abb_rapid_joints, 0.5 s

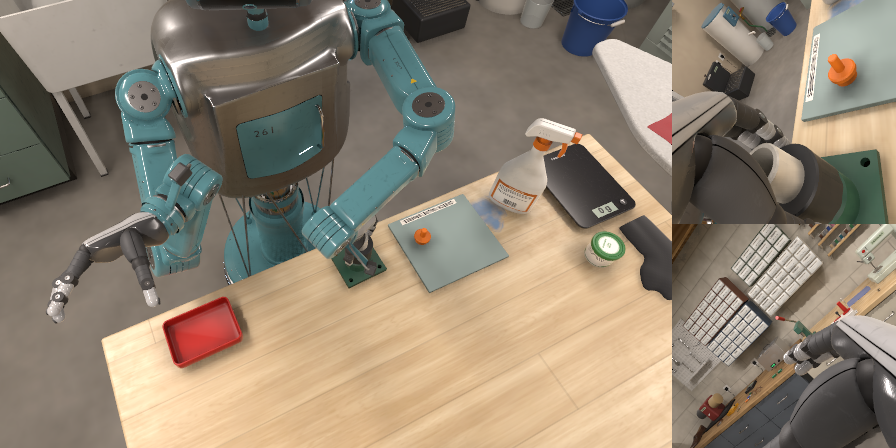R joints 48 15 -11 135 -54 -99 106, 495 -388 389, 94 -33 2, -33 -94 4, 96, tips 15 -12 123, 21 106 124, 4 106 125. L joints 100 -2 -101 73 107 -115 -160, 427 37 79, 0 0 -100, 55 -83 0, 68, tips 15 -5 124, 21 -88 125, 4 -88 125. Torso joints 280. Base. Camera 834 -241 963, -46 25 -85, 47 88 1
T_ROB_R: MoveAbsJ [47.5,14.7,-11.3,134.6,-53.8,-98.7,105.7], vmax, fine, tool0;
T_ROB_R: g_MoveTo 96.0;
T_ROB_R: Set_thumb [15.0,-11.9,123.1];
T_ROB_R: Set_index [21.2,105.6,124.3];
T_ROB_R: Set_middle [4.0,106.1,125.3];
T_ROB_L: MoveAbsJ [100.2,-2.5,-101.3,72.8,107.2,-114.6,-160.2], vmax, fine, tool0;
T_ROB_L: g_MoveTo 67.6;
T_ROB_L: Set_thumb [15.3,-5.2,124.4];
T_ROB_L: Set_index [21.3,-87.9,125.4];
T_ROB_L: Set_middle [3.6,-87.6,125.4];
Set_torso [280.4];
Set_base [0.0,0.0,0.0];

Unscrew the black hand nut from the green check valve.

T_ROB_L: MoveAbsJ [100.1,-2.1,-101.3,72.9,107.4,-114.5,-159.4], vmax, fine, tool0;
T_ROB_L: g_MoveTo 44.3;
T_ROB_L: Set_thumb [15.3,-17.9,124.4];
T_ROB_L: Set_index [21.3,-75.1,125.4];
T_ROB_L: Set_middle [4.0,-74.8,125.5];
Set_base [0.0,0.1,0.0];
